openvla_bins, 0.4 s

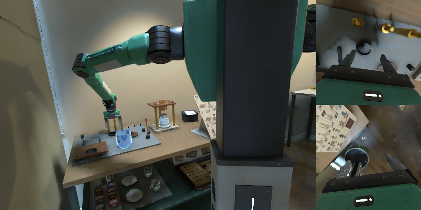R 687 -273 924, 7 97 22, 98 -4 -17, 110. L -316 160 1179, 8 97 22, 92 -15 35, 78. Base. Camera 461, -7 -97 -22

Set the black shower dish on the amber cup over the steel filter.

128 128 128 128 128 128 255 117 138 128 128 128 128 181 128 128 128
